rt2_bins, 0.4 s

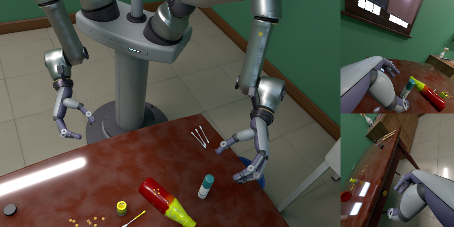R 542 111 89, 9 94 -34, 84 -26 -48, 52, tips 16 17 137, 26 86 138, 6 86 138, -15 87 134. L 534 579 214, 63 -53 -57, -67 -74 -4, 75, tips 17 -6 137, 27 -97 138, 6 -97 138, -16 -98 134. Camera 1005 516 853, -65 -17 -74, -39 91 13

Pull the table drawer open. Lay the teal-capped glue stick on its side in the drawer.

0 144 158 99 160 104 58 130 128 128 128 128 128 128 128 128 128 128 128 128 138 130 110 89 93 138 75 128 128 128 128 128 128 128 128 128 128 128 128
